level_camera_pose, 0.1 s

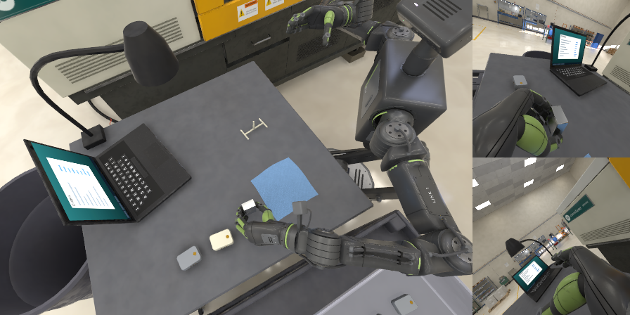R 173 459 650, -53 10 -84, -83 -24 50, 96, tips 15 -12 123, 21 106 124, 4 106 125, -13 107 122, -28 104 102. L -30 635 161, -30 61 73, 93 1 38, 30, tips 15 -24 124, 21 -70 125, 4 -70 126, -13 -65 122, -28 -65 109. Camera 1746, -9 89 45, 99 11 0
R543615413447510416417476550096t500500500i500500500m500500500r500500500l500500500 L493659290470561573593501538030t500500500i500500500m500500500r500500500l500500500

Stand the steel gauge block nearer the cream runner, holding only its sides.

L490657303476561576596501529016t502484496i500509498m500506498r500502500
